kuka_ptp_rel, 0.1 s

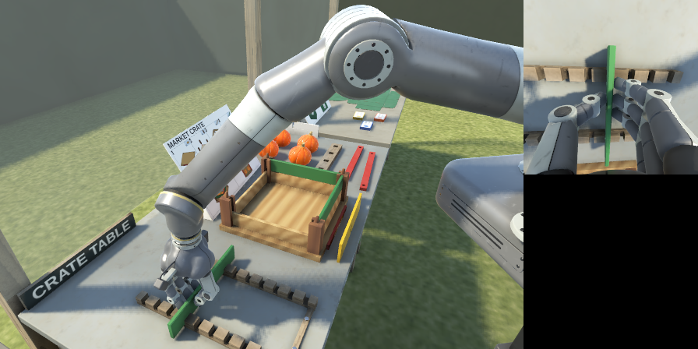R joints -83 70 -7 69 -2 43 6, 197 673 57, 4 7 -100, 54 83 8, 7, tips 0 -18 177, 30 12 179, 0 12 179, -30 12 179. Torso joints 917. Base. Camera -323 556 677, 86 -9 -51, -12 -99 -2

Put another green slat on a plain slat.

PTP_REL {A1 -0.01, A2 -0.04, A3 0.00, A4 0.07, A5 0.01, A6 -0.04, A7 0.01}
GRIP(0.0)
SET_thumb({thumb_x 0.0, thumb_y 9.8, thumb_z -4.9})
SET_index({index_x 0.0, index_y -5.2, index_z -1.9})
SET_middle({middle_x 0.0, middle_y -5.2, middle_z -2.3})
SET_ring({ring_x 0.0, ring_y -4.6, ring_z -3.0})
